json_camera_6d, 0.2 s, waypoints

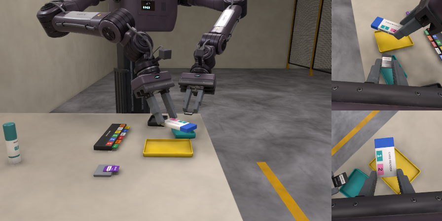R 2 18 709, 37 92 -8, -67 21 -72, 41. L 75 -8 796, -28 81 -52, -93 -10 35, 23. Camera 294, 0 -96 -28
{"right": {"position": [0.002, 0.018, 0.709], "rotation": [0.647, -0.318, -0.693, -0.665, 0.209, -0.717], "gripper": 0.041}, "left": {"position": [0.075, -0.008, 0.796], "rotation": [-0.232, -0.577, -0.783, -0.933, -0.096, 0.347], "gripper": 0.023}}

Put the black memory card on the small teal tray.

{"right": {"position": [-0.028, 0.050, 0.623], "rotation": [0.332, -0.261, -0.906, -0.923, 0.107, -0.369], "gripper": 0.031}, "left": {"position": [0.044, -0.013, 0.842], "rotation": [0.031, -0.568, -0.822, -0.999, 0.018, -0.050], "gripper": 0.013}}
